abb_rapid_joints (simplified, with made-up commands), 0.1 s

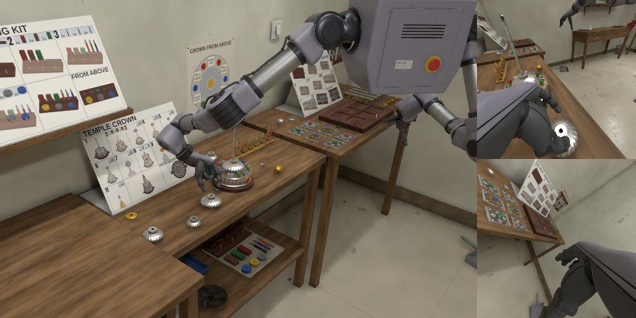R joints -34 8 138 149 63 -155, 308 -283 188, 12 -38 -92, 92 -30 25, 96, tips 15 -12 123, 26 105 124, 5 106 125, -16 106 122, -40 102 103. L joints -13 51 69 96 -85 -76, 197 503 73, -45 -21 -87, -53 85 7, 28, tips 15 -17 124, 23 -75 126, 5 -44 74, -11 -40 66, -27 -38 59. Torso joints 660. Base. Camera -1170 741 888, 87 -21 -45, -21 -98 5
T_ROB_R: MoveAbsJ [-34.4,7.9,137.6,148.9,63.1,-155.0], v10, fine, tool0;
T_ROB_R: g_MoveTo 96.0;
T_ROB_R: Set_thumb [15.0,-12.1,123.1];
T_ROB_R: Set_index [25.9,105.4,124.4];
T_ROB_R: Set_middle [5.0,106.3,125.3];
T_ROB_R: Set_ring [-16.1,106.2,121.7];
T_ROB_R: Set_little [-39.7,102.0,103.2];
T_ROB_L: MoveAbsJ [-13.2,51.3,69.3,96.5,-84.8,-75.7], v10, fine, tool0;
T_ROB_L: g_MoveTo 27.6;
T_ROB_L: Set_thumb [15.4,-16.9,124.1];
T_ROB_L: Set_index [23.0,-75.4,125.8];
T_ROB_L: Set_middle [5.0,-43.6,73.9];
T_ROB_L: Set_ring [-11.3,-40.0,65.8];
T_ROB_L: Set_little [-27.1,-37.8,59.1];
Set_torso [659.6];
Set_base [0.0,0.0,0.0];

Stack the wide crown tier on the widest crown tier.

T_ROB_R: MoveAbsJ [-34.4,8.0,137.6,148.9,63.1,-154.9], v10, fine, tool0;
T_ROB_R: Set_thumb [15.0,-12.0,123.1];
T_ROB_L: MoveAbsJ [-12.4,50.5,68.3,95.6,-85.2,-76.2], v40, fine, tool0;
T_ROB_L: g_MoveTo 27.8;
T_ROB_L: Set_thumb [15.3,-17.2,124.1];
T_ROB_L: Set_index [22.8,-74.9,126.0];
T_ROB_L: Set_middle [5.0,-43.6,74.0];
T_ROB_L: Set_ring [-11.4,-39.9,65.9];
T_ROB_L: Set_little [-27.4,-37.7,59.2];
Set_base [0.1,-0.1,0.0];
